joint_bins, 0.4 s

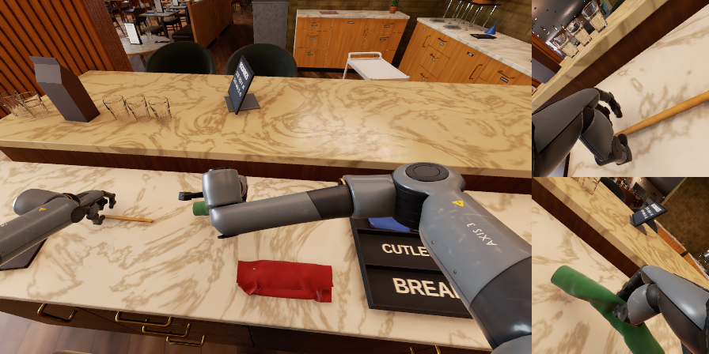R joints 76 20 -88 101 37 -83 103, 507 144 135, 1 0 -100, 100 3 1, 0, tips 16 37 124, 24 51 125, 6 51 125, -13 55 120. L joints -4 77 -21 85 66 -28 18, 501 604 24, 1 1 -100, -98 -18 -1, 17, tips 17 -23 107, 26 -69 109, 6 -44 75, -13 -40 66. Torso joints 809. Base. Head 6 46. Camera 131 8 646, 69 7 -72, 10 -100 0

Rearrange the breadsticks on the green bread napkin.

128 128 128 128 128 128 128 0 128 128 128 128 128 128 128 128 128 128 128 128 123 137 134 136 133 125 131 46 128 128 128 128 128 128 128 128 128 128 128 128 128 128 128 128 128 128
